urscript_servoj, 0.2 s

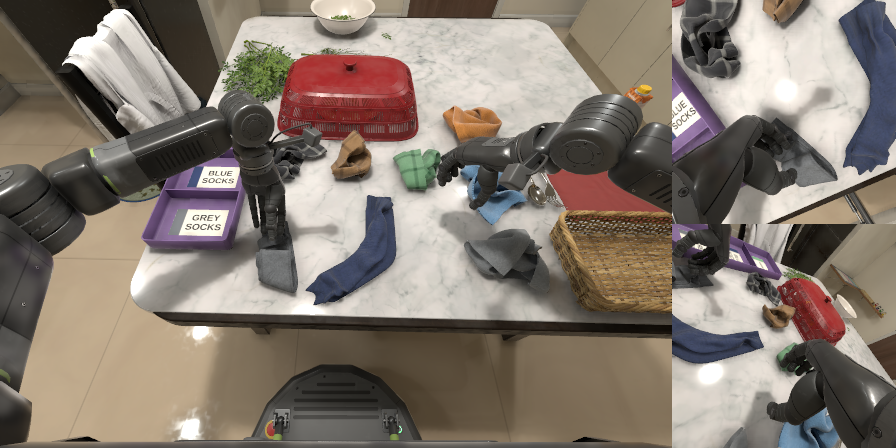R joints 73 67 -71 118 72 -57 17, 463 -232 132, 0 0 -100, 82 57 0, 57, tips 15 11 124, 21 82 125, 4 83 125, -13 83 122, -27 85 109. L joints 76 32 -79 89 84 -96 58, 419 121 60, -75 -3 -66, -66 -2 75, 30, tips 14 -25 124, 21 -69 125, 4 -69 125, -13 -70 122, -28 -72 109. Torso joints 246. Base. Head 0 52. Camera 108 -1 561, 55 0 -84, 0 -100 0
servoj([1.2739, 1.1711, -1.2353, 2.0512, 1.2605, -0.9968, 0.2880]) # right
rq_move(105) # right
set_thumb([0.015, 0.011, 0.124]) # right
set_index([0.021, 0.082, 0.125]) # right
set_middle([0.004, 0.083, 0.125]) # right
set_ring([-0.013, 0.083, 0.122]) # right
set_little([-0.027, 0.085, 0.109]) # right
servoj([1.3232, 0.5559, -1.3835, 1.5564, 1.4634, -1.6786, 1.0167]) # left
rq_move(176) # left
set_thumb([0.014, -0.025, 0.124]) # left
set_index([0.021, -0.069, 0.125]) # left
set_middle([0.004, -0.069, 0.125]) # left
set_ring([-0.013, -0.070, 0.122]) # left
set_little([-0.028, -0.072, 0.109]) # left
set_torso([0.246])
set_base([0.000, 0.000, 0.0000])
set_head([0.0008, 0.9063])

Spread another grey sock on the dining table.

rq_move(106) # right
set_ring([-0.012, 0.083, 0.122]) # right
set_little([-0.028, 0.084, 0.109]) # right
servoj([1.3307, 0.5975, -1.3808, 1.6656, 1.3873, -1.6358, 1.0756]) # left
rq_move(165) # left
set_thumb([0.015, -0.023, 0.124]) # left
set_index([0.021, -0.071, 0.125]) # left
set_middle([0.004, -0.071, 0.125]) # left
set_ring([-0.013, -0.072, 0.122]) # left
set_little([-0.028, -0.074, 0.109]) # left
set_head([-0.0015, 0.9043])
